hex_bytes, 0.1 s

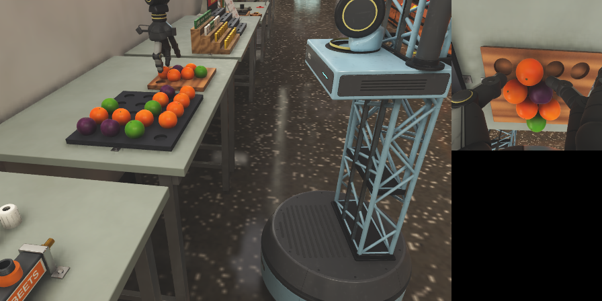R -273 418 1451, -1 100 0, 17 0 99, 69, tips 0 -47 176, 30 120 161, 0 45 178, -30 120 161. Camera 1318, -1 51 86, 100 2 0

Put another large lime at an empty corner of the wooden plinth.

7C96DB7737FD8067A88C08008008008008097F2800800800800800800
